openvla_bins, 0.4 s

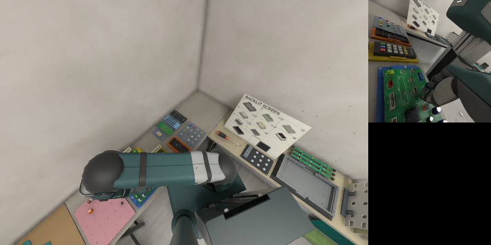R -231 385 738, 3 42 91, 100 3 -5, 0, tips 15 38 124, 24 52 126, 6 55 125. Base. Camera 1684, 0 -54 -84

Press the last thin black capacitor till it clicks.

128 132 134 128 128 128 0 128 133 126 128 125 127 128 125 127 128 128 128
